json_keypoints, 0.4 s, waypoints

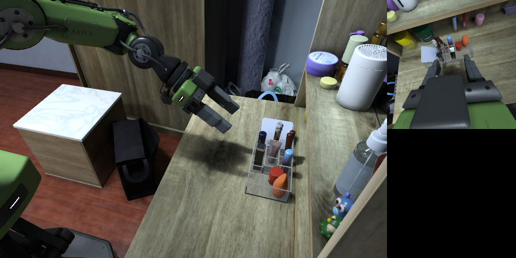R 533 360 144, 82 -6 -57, -8 -100 0, 59. Camera 602 -91 516, -24 70 -67, 96 29 -3
{"arm": {"points": [434.9, 367.5, 212.2, 536.3, 399.6, 143.9, 530.3, 320.4, 144.0]}}

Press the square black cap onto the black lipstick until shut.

{"arm": {"points": [422.9, 368.2, 227.2, 524.3, 399.9, 158.6, 518.0, 320.7, 158.8]}}
